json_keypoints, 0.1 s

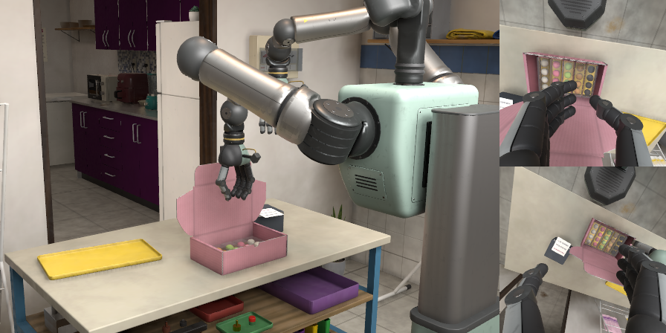R 576 -85 1244, -1 -1 -100, -46 89 0, 110, tips 0 -65 146, 23 62 147, 0 62 147, -23 62 147. L 537 114 1069, 0 0 -100, -5 100 0, 20, tips 0 20 145, 23 -18 147, 0 -18 147, -23 -18 146. Base. Camera -703 1094 1484, 75 -63 -21, -64 -77 1
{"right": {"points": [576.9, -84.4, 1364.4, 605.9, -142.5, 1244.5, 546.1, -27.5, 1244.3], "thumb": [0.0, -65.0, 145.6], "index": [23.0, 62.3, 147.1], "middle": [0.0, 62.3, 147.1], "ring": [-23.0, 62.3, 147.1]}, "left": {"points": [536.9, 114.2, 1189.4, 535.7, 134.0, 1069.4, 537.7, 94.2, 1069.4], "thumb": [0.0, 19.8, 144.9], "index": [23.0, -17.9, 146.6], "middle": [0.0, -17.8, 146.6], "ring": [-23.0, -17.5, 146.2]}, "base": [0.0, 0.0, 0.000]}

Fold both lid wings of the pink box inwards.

{"right": {"points": [605.1, -92.0, 1319.2, 647.5, -129.1, 1199.0, 561.9, -54.3, 1199.5], "thumb": [0.0, -58.0, 144.6], "index": [23.0, 51.9, 146.1], "middle": [0.0, 51.9, 146.1], "ring": [-23.0, 51.9, 146.1]}, "left": {"points": [560.4, 134.5, 1205.6, 566.0, 153.6, 1085.6, 554.2, 115.2, 1085.7], "thumb": [0.0, 20.1, 144.5], "index": [23.0, -18.2, 146.7], "middle": [0.0, -18.1, 146.8], "ring": [-23.0, -17.9, 146.4]}, "base": [0.0, 0.2, 0.000]}
